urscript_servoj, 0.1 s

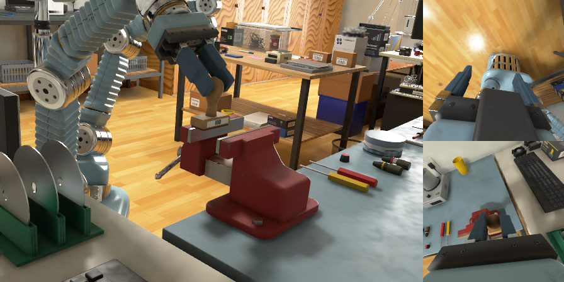R joints 47 1 24 43 -31 74 -165, 398 -626 214, 54 -58 -61, -78 -62 -9, 29. L joints -22 11 2 65 -20 112 18, 424 202 71, 0 0 -100, 0 -100 0, 94. Torso joints 233. Camera 341 -1310 350, 8 95 -31, 99 -6 8
servoj([0.8172, 0.0158, 0.4264, 0.7542, -0.5447, 1.2831, -2.8851]) # right
rq_move(175) # right
servoj([-0.3854, 0.1857, 0.0435, 1.1394, -0.3510, 1.9462, 0.3204]) # left
rq_move(0) # left
set_torso([0.233])

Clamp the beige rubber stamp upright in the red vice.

servoj([0.7277, 0.0024, 0.4915, 0.8332, -0.6831, 1.2956, -2.7482]) # right
rq_move(255) # right
